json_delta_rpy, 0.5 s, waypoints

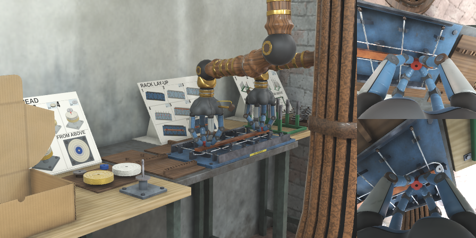R 522 -70 866, 0 0 -100, -81 -59 0, 24, tips 0 -21 177, 22 -1 177, 2 22 178, -21 2 177. L 403 291 869, 0 0 -100, -96 27 0, 28, tips 0 23 179, 24 -1 179, 0 -24 180, -24 0 180. Base. Camera -1325 1398 1353, 85 -48 -19, -49 -87 0

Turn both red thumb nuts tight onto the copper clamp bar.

{"right": {"position": {"x": 0.2, "y": 0.2, "z": 0.6}, "rotation": {"roll": 0.0, "pitch": 0.0, "yaw": -0.9}, "grip": 0.04, "thumb": {"thumb_x": 1.0, "thumb_y": 16.1, "thumb_z": -10.0}, "index": {"index_x": -25.0, "index_y": 12.0, "index_z": -15.0}, "middle": {"middle_x": -10.3, "middle_y": -25.0, "middle_z": -16.0}, "ring": {"ring_x": 24.0, "ring_y": -11.0, "ring_z": -15.0}}, "left": {"position": {"x": -0.4, "y": -0.1, "z": -0.1}, "rotation": {"roll": -0.2, "pitch": -0.3, "yaw": -19.2}, "grip": 0.04, "thumb": {"thumb_x": 0.0, "thumb_y": -16.7, "thumb_z": -10.9}, "index": {"index_x": -25.6, "index_y": 2.3, "index_z": -16.0}, "middle": {"middle_x": 1.8, "middle_y": 28.1, "middle_z": -17.0}, "ring": {"ring_x": 26.6, "ring_y": -2.2, "ring_z": -16.9}}, "base": {"forward": -0.1, "left": 0.1, "turn_left": 0.0}}
